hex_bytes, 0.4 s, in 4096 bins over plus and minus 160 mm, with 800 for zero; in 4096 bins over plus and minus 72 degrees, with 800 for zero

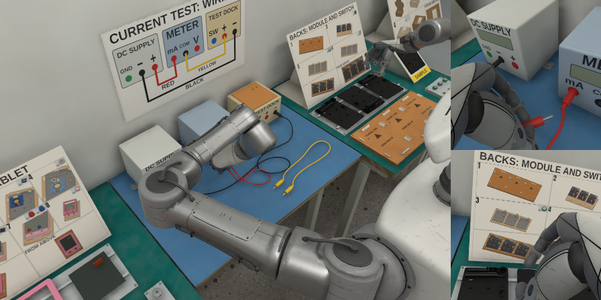R 488 749 1115, -36 93 -13, -33 0 94, 11, tips 17 32 122, 18 70 123, 7 47 80, -11 44 71. L -27 884 809, 4 92 39, 99 -9 11, 0, tips 18 -41 122, 19 -61 123, 7 -49 68, -11 -46 61. Base. Camera 951, -2 71 70, 100 3 0

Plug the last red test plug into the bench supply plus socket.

800800800800800800E538008008008008008008008008008008008006523F473588D82E65BFFF800800800800800800800800800800800800800800800
